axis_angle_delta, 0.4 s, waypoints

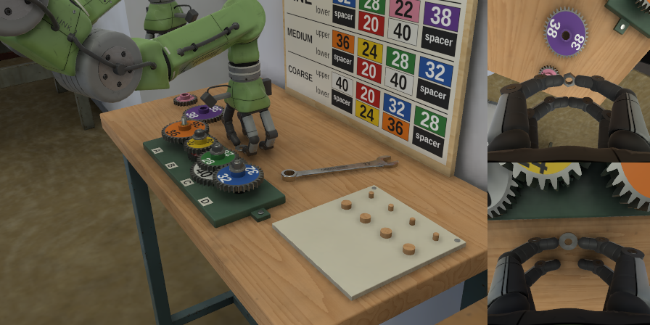R 524 -26 -3, 0 0 -100, 0 100 0, 26, tips 19 -21 131, 18 21 130, -18 21 130, -18 -21 130. L 477 242 107, 0 0 -100, -91 -42 0, 13, tips 19 15 130, 18 -15 130, -18 -6 130, -18 6 129. Base. Camera 92 -864 466, 39 79 -47, 88 -47 -7

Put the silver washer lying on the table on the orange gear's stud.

right rotation: 0.38 -0.54 -0.76 0.1; gripper: 1.7; thumb: 0.0 0.1 0.0; index: 0.0 -0.4 0.0; middle: 0.0 -0.8 0.0; ring: 0.0 0.8 0.0
left position: -0.1 -0.1 0.0; rotation: 0.56 0.52 0.64 0.3; gripper: 0.0; thumb: 0.0 -0.4 -0.2; index: 0.0 0.6 -0.2; middle: 0.0 0.3 -0.2; ring: 0.0 -0.4 -0.2
base: 0.0 0.0 0.0
